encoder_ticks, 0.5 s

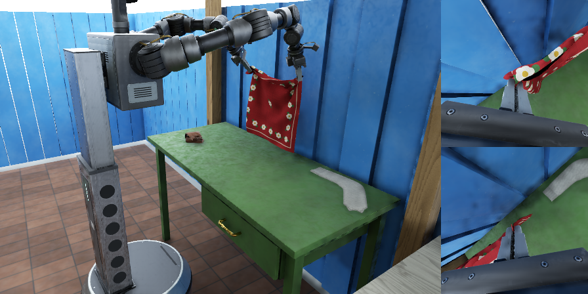R joints 110 27 -106 52 -72 13 -30, 744 -330 1214, 39 9 -92, -47 -83 -28, 3. L joints 109 4 -104 65 -60 -7 99, 747 27 1213, 61 -15 -78, -67 -63 -40, 3. Torso joints 840. Base. Camera -411 -1321 1448, 54 76 -36, 81 -58 0
3303,2352,840,2639,1226,2199,1710,3,3284,2093,866,2784,1360,1971,3180,3,840,0,0,2048

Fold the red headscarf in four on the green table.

3303,2352,840,2638,1226,2199,1711,0,3284,2093,866,2784,1360,1970,3180,5,840,0,0,2048
